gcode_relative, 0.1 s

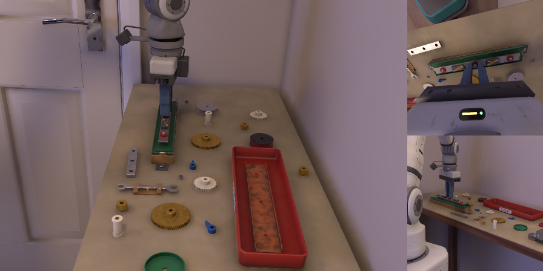R 535 144 61, 0 0 -100, 35 94 0, 13. Base. Camera 367 -687 444, 26 85 -47, 96 -27 5

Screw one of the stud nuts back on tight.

G4 P0
